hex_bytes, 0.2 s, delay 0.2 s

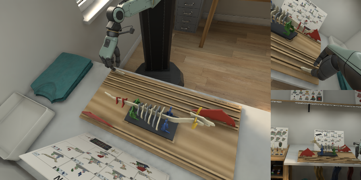R -196 575 537, 3 100 -8, -58 -5 -81, 4, tips 19 39 149, 21 73 151, 8 52 89, -14 48 80. Base. Camera 656, -12 84 53, 99 14 0

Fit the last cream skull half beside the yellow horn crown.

8077F9851800800800F69800800800800800800800800800800800800800800800
